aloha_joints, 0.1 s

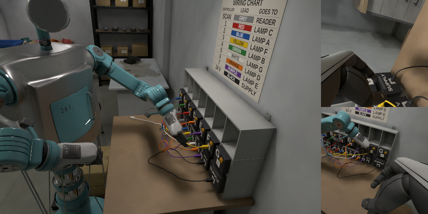R joints -25 103 21 130 124 -30 -1, 359 -202 288, -23 46 -86, 83 56 8, 16, tips 16 25 125, 15 69 126, 7 44 74. L joints 49 29 -49 108 -154 73 167, 558 125 193, 47 31 -82, -54 84 1, 14, tips 15 -26 124, 15 -67 126, 6 -43 74. Torso joints 356. Base. Camera 691 -535 692, -31 83 -46, 93 36 3
[0.861, 0.505, -0.853, 1.889, -2.685, 1.267, 2.910, 0.15, 0.015, -0.026, 0.124, 0.015, -0.067, 0.126, 0.006, -0.043, 0.074, -0.434, 1.805, 0.361, 2.270, 2.173, -0.531, -0.009, 0.17, 0.016, 0.025, 0.125, 0.015, 0.069, 0.126, 0.007, 0.044, 0.074, 0.356, 0.000, 0.000, 0.000]

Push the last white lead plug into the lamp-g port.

[0.855, 0.515, -0.846, 1.894, -2.618, 1.231, 2.868, 0.14, 0.016, -0.026, 0.124, 0.015, -0.067, 0.125, 0.006, -0.043, 0.074, -0.434, 1.805, 0.361, 2.270, 2.173, -0.531, -0.009, 0.17, 0.015, 0.025, 0.125, 0.015, 0.069, 0.126, 0.007, 0.043, 0.074, 0.356, 0.000, 0.000, 0.000]
